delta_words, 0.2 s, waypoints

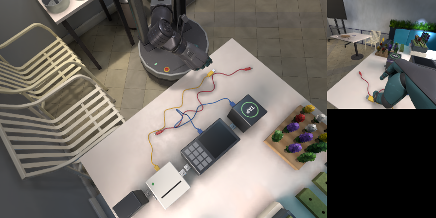R 94 736 470, 41 84 36, 67 -1 -74, 17, tips 15 23 122, 15 72 123, 7 36 87, -9 31 78, -18 32 70. Base. Camera 906, -10 94 33, 99 10 0

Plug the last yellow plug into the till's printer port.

R down 65 tipaway 0 close 1t499500500i500500500m500500500r500500499l500500501 B500499500
